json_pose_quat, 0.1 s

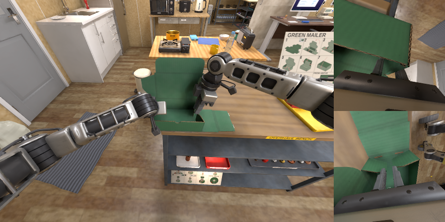R 514 -132 909, 2 18 -98, -100 2 -1, 19. L 532 48 883, 65 -7 -75, 2 100 -8, 28. Base. Head 0 46. Camera 119 0 1301, 70 -1 -71, -1 -100 0
{"right": {"position": [0.514, -0.132, 0.909], "rotation": [0.069, -0.699, 0.710, 0.058], "gripper": 0.019}, "left": {"position": [0.532, 0.048, 0.883], "rotation": [0.349, -0.003, 0.936, -0.041], "gripper": 0.028}, "base": [0.000, 0.000, 0.000], "head": [-0.007, 0.798]}

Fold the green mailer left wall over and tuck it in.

{"right": {"position": [0.512, -0.135, 0.900], "rotation": [0.061, -0.698, 0.711, 0.059], "gripper": 0.020}, "left": {"position": [0.533, 0.056, 0.878], "rotation": [0.357, 0.009, 0.934, -0.004], "gripper": 0.026}}
